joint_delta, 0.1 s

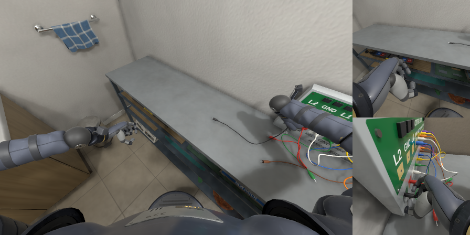R joints 55 70 -72 87 35 -99 171, 482 -625 86, 41 -45 -80, -75 -66 -1, 13, tips 18 27 107, 17 67 108, 6 43 75, -10 40 69, -22 39 59. L joints 75 78 -107 128 51 -20 70, 413 182 89, -10 -56 -82, -98 18 0, 13, tips 17 -27 107, 17 -67 107, 7 -44 74, -10 -40 66, -22 -39 60. Torso joints 752. Base. Head -2 52. Camera 126 -3 597, 62 -2 -79, -3 -100 0

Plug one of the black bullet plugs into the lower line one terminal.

R504532504568492504473501t500500500i500500500m500500500r500499499l500500499 L500500500500501500500501t500500500i501500500m500500500r500500500l500500499 B500500500
